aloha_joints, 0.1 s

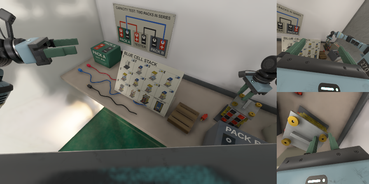R joints 85 64 -89 60 90 -77 92, 476 -591 143, 1 0 -100, 99 -11 1, 35. L joints 43 46 -10 113 -66 58 -23, 455 192 456, 32 -94 -7, -92 -33 23, 110. Torso joints 514. Base. Camera 95 -3 635, 66 -2 -75, -4 -100 0
[0.758, 0.810, -0.172, 1.969, -1.158, 1.006, -0.399, 1.00, 1.487, 1.117, -1.551, 1.043, 1.577, -1.346, 1.606, 0.32, 0.514, 0.000, 0.000, 0.000]

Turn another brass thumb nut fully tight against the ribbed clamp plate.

[0.756, 0.810, -0.172, 1.969, -1.157, 1.005, -0.400, 1.00, 1.502, 1.129, -1.544, 1.060, 1.572, -1.367, 1.611, 0.32, 0.514, 0.000, 0.000, 0.000]
